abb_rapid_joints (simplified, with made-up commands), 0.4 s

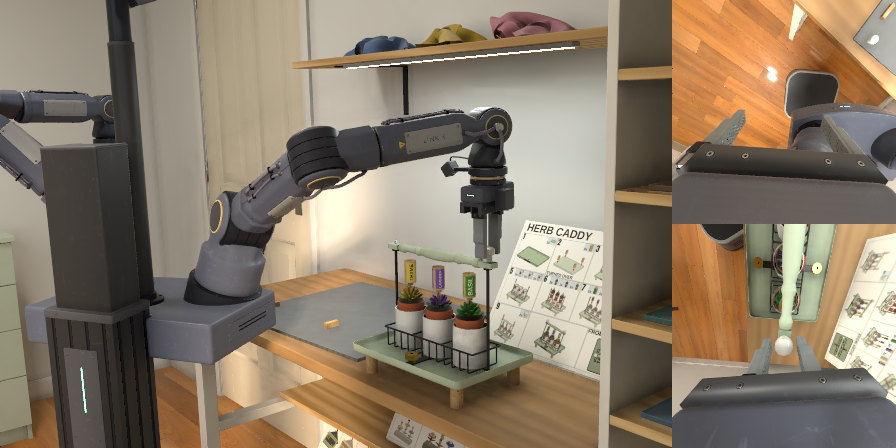R joints -48 -49 -78 69 -66 97 -124, 74 -707 283, 0 1 -100, 94 -33 0, 35. L joints -34 -27 -18 126 -27 87 22, 220 268 338, 0 0 -100, 0 -100 0, 110. Torso joints 554. Base. Camera -1239 -980 564, 90 39 -17, 39 -92 -4
T_ROB_R: MoveAbsJ [-48.4,-49.0,-77.5,68.6,-65.6,97.2,-124.3], v10, fine, tool0;
T_ROB_R: g_MoveTo 35.2;
T_ROB_L: MoveAbsJ [-34.3,-27.2,-17.7,126.5,-27.0,87.1,22.1], v10, fine, tool0;
T_ROB_L: g_MoveTo 110.0;
Set_torso [554.1];
Set_base [0.0,0.0,0.0];

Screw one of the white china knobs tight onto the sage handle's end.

T_ROB_R: MoveAbsJ [-48.4,-49.0,-77.5,68.5,-65.5,97.2,-124.4], v10, fine, tool0;
T_ROB_R: g_MoveTo 0.2;
